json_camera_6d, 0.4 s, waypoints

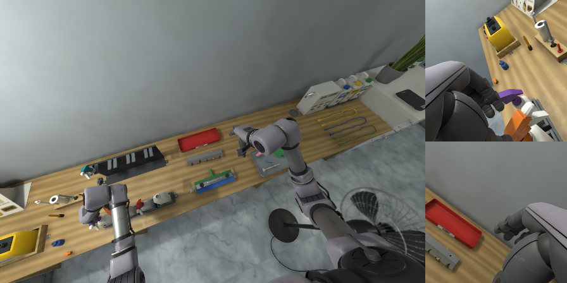R 114 10 639, 0 48 88, -35 -82 45, 96, tips 15 -12 123, 26 105 124, 5 106 125, -16 106 122, -40 102 103. L -528 324 676, 0 48 88, 90 -38 21, 32, tips 15 -23 124, 23 -70 125, 5 -70 125, -11 -40 66, -27 -38 59. Base. Camera 1040, 0 -48 -88
{"right": {"position": [0.114, 0.010, 0.639], "rotation": [-0.936, 0.309, -0.170, -0.353, -0.820, 0.451], "gripper": 0.096, "thumb": [0.015, -0.012, 0.123], "index": [0.026, 0.105, 0.124], "middle": [0.005, 0.106, 0.125], "ring": [-0.016, 0.106, 0.122], "little": [-0.040, 0.102, 0.103]}, "left": {"position": [-0.528, 0.324, 0.676], "rotation": [-0.433, -0.789, 0.436, 0.901, -0.380, 0.207], "gripper": 0.032, "thumb": [0.015, -0.023, 0.124], "index": [0.023, -0.070, 0.125], "middle": [0.005, -0.070, 0.125], "ring": [-0.011, -0.040, 0.066], "little": [-0.027, -0.038, 0.059]}, "base": [0.000, 0.000, 0.000]}

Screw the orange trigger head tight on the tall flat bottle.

{"right": {"position": [0.114, 0.010, 0.639], "rotation": [-0.936, 0.309, -0.170, -0.353, -0.820, 0.451], "gripper": 0.096, "thumb": [0.015, -0.012, 0.123], "index": [0.026, 0.105, 0.124], "middle": [0.005, 0.106, 0.125], "ring": [-0.016, 0.106, 0.122], "little": [-0.040, 0.102, 0.103]}, "left": {"position": [-0.531, 0.331, 0.694], "rotation": [-0.553, -0.730, 0.400, 0.833, -0.482, 0.272], "gripper": 0.026, "thumb": [0.015, -0.027, 0.124], "index": [0.022, -0.066, 0.125], "middle": [0.005, -0.066, 0.125], "ring": [-0.012, -0.040, 0.065], "little": [-0.027, -0.038, 0.059]}, "base": [0.000, 0.000, 0.000]}
